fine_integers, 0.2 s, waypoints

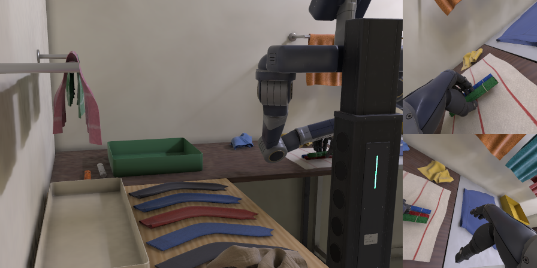R 346 -344 173, 0 0 -100, 95 -32 0, 96, tips 15 -12 123, 21 106 124, 4 106 125, -13 107 122, -28 104 102. L 387 -168 35, 35 -1 -94, -94 1 -35, 20, tips 15 -28 125, 21 -63 126, 4 -63 125, -13 -61 122, -28 -59 109. Base. Camera -1259 812 468, 95 -25 -19, -26 -97 0
34569,-34420,17291,-25551,-18246,-47,9600,1494,-1204,12306,2111,10565,12424,395,10633,12532,-1255,10669,12163,-2815,10436,10223,38662,-16783,3464,-20164,20474,-3704,2007,1492,-2784,12466,2113,-6314,12585,406,-6268,12538,-1261,-6128,12188,-2792,-5924,10927,0,0,0

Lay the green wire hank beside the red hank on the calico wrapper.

34574,-34431,17287,-25556,-18249,-43,9600,1492,-1200,12307,2112,10562,12425,393,10631,12533,-1256,10666,12164,-2816,10434,10224,38663,-16754,3299,-20159,20477,-3709,518,1562,-4942,11806,2079,-5098,12140,471,-5698,12316,-1259,-5818,12082,-2786,-5920,10928,0,1,0
